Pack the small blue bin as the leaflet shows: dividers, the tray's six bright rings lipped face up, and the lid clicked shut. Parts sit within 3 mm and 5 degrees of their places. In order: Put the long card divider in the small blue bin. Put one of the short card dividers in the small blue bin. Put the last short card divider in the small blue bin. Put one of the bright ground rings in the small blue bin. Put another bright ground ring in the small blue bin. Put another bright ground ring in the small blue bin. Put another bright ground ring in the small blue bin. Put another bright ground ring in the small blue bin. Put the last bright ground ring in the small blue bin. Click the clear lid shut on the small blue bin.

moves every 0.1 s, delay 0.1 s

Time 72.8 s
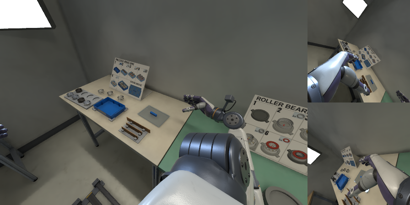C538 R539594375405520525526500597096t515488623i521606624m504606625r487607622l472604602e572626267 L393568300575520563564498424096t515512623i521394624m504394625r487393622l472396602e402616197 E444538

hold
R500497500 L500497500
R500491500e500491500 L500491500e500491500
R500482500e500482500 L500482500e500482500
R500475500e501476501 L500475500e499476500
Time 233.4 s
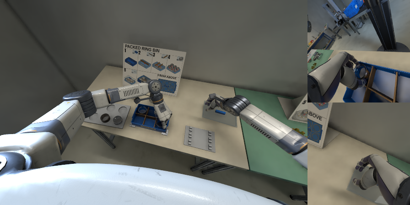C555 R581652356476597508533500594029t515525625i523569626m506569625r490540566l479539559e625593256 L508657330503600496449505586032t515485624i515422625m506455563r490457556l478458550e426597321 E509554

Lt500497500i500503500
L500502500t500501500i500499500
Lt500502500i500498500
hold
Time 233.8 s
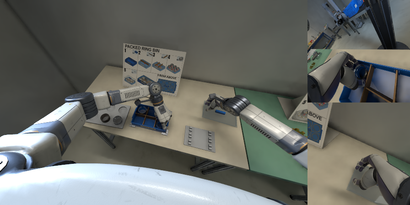C554 R581652356476597508533500594029t515525625i523569626m506569625r490540566l479539559e625593256 L508660330503600496449505586033t515486624i515421625m506455563r490457556l478458550e427598320 E509554

hold
L499490500
L499480500t500507500i500495500m500500501
L497472504500499500500t500509500i500493500m500501505r500501502l500501501
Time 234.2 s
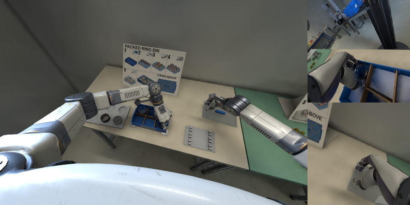C555 R581652356476597508533500594029t515525625i523569626m506569625r490540566l479539559e625593256 L508659330503600496449505586034t515487624i515419625m506455563r490457556l478458550e427598320 E509554

L492472510500496500500t500506500m500500506r500502506l501502505
L482480523500491500500m500500506r500502504l501503505e482487503
L472492535499486500500m500500506r500502506l501502506e478489500
L466500542499483500500m500501505r500501505
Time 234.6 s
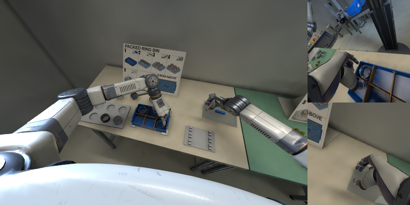C554 R581652356476597508533500594029t515525625i523569626m506569625r490540566l479539559e625593256 L505648334503600496444505583045t515494624i515413625m506456569r490459560l479460554e422593322 E509554

L466501543500483500500r500501505
L466500543500483500500r500500502l500500502
L466500543500483500500r500500501
L466500543500483501500
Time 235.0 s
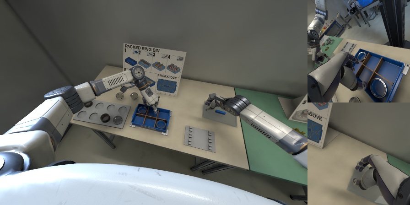C555 R581652356476597508533500594029t515525625i523569626m506569625r490540566l479539559e625593256 L491648351504600496426506568045t515494624i515413625m506457574r490460565l479461558e414591320 E509554

L466500543501483501500
L466500542501483500500e493492501
L466501542500483500500e497491503
L466500543500483500500
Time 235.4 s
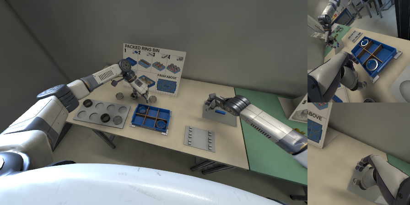C555 R581652356476597508533500594029t515525625i523569626m506569625r490540566l479539559e625593256 L477648369505600497412505548045t515494624i515413625m506457574r490460566l478461559e410588320 E509554

L469501540501484500500
L477509529501488501500
L486516518501492501500
L495514507
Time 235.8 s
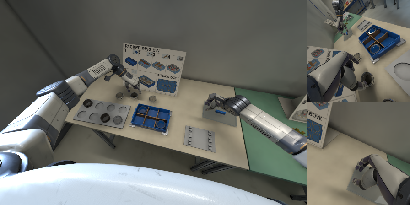C555 R581652356476597508533500594029t515525625i523569626m506569625r490540566l479539559e625593256 L465649384505600498404506528045t515494624i515413625m506457574r490460566l478461559e412586322 E509554

L498506502
hold
L500501500500500500500
hold
